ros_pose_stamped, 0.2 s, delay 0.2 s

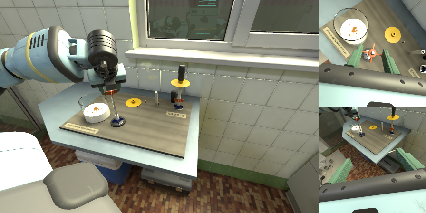R 434 -57 288, 22 89 -39, 98 -21 5, 110. L 440 511 185, 24 53 -81, 91 -41 0, 47. Base. Camera 214 58 432, 62 54 -58, 66 -75 0
right_pose: {position: {x: 0.4336, y: -0.0568, z: 0.2882}, orientation: {x: -0.643, y: -0.533, z: -0.440, w: 0.330}}
right_gripper: {position: 0.1100}
left_pose: {position: {x: 0.4405, y: 0.5106, z: 0.1846}, orientation: {x: -0.800, y: -0.515, z: -0.260, w: 0.166}}
left_gripper: {position: 0.0473}
base: {forward: 0.0000, left: 0.0000, turn_left: 0.000}

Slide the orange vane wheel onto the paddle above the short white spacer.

left_pose: {position: {x: 0.4415, y: 0.5127, z: 0.1593}, orientation: {x: -0.799, y: -0.518, z: -0.258, w: 0.164}}
left_gripper: {position: 0.0463}
base: {forward: -0.0001, left: 0.0002, turn_left: 0.000}
